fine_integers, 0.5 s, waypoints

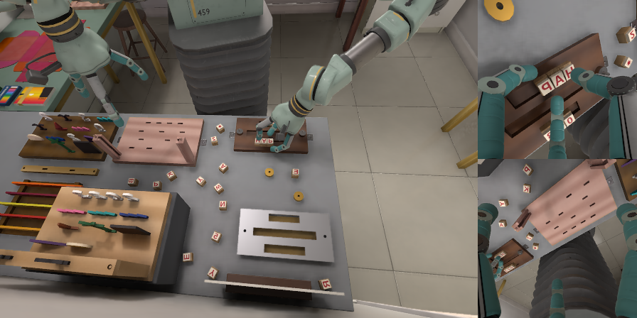R 381 -281 280, 0 0 -100, -99 -17 0, 142, tips 0 -82 147, 71 41 147, -71 41 147. L 425 80 50, -8 -47 -88, -9 -88 48, 44, tips 0 27 147, 30 -19 149, -24 -14 146. Base. Camera 812 -41 640, -49 3 -87, 18 98 -7
38058,-28062,28016,24026,-20225,-73,14210,0,-8182,14668,7070,4080,14674,-7071,4081,14674,42473,7967,5044,26435,-1430,-828,4377,0,2699,14702,2958,-1930,14890,-2351,-1396,14613,0,0,0

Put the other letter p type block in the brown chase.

37995,-28042,28043,24033,-20228,-65,14210,0,-8180,14669,7068,4079,14675,-7068,4079,14675,43240,3996,15079,26420,-1541,-837,3886,0,2714,14704,2336,-1384,14660,-2366,-1394,14608,8,10,2
